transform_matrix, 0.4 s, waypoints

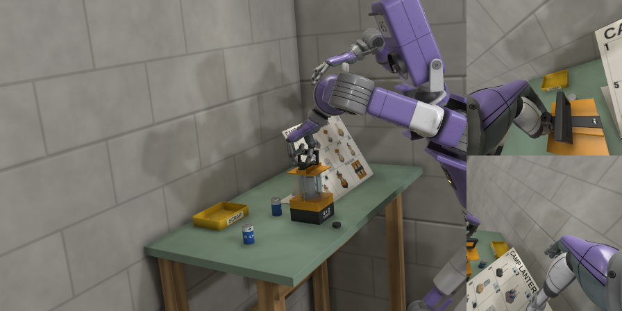R 321 -382 391, 34 0 -94, 94 0 34, 96, tips 15 -12 123, 21 106 124, 4 106 125, -13 107 122. L 468 -81 202, -1 -1 -100, -100 8 0, 10, tips 15 -29 124, 15 -64 125, 6 -44 68, -10 -41 60. Base. Camera 592 1596 643, 5 -97 -23, -99 -3 -11
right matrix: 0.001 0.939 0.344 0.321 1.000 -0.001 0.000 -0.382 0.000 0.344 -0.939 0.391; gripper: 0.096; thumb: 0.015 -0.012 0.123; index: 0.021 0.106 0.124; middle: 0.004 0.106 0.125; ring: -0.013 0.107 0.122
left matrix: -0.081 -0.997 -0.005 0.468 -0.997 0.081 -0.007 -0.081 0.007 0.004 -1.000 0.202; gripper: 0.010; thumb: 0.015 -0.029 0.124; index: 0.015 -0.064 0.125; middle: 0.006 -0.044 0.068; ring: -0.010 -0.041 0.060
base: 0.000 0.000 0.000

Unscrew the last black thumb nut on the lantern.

right matrix: 0.000 0.940 0.342 0.321 1.000 -0.001 0.002 -0.381 0.002 0.342 -0.940 0.391
left matrix: 0.293 -0.956 0.005 0.467 -0.956 -0.293 -0.007 -0.081 0.008 -0.003 -1.000 0.203; gripper: 0.008; thumb: 0.015 -0.029 0.123; index: 0.015 -0.065 0.125
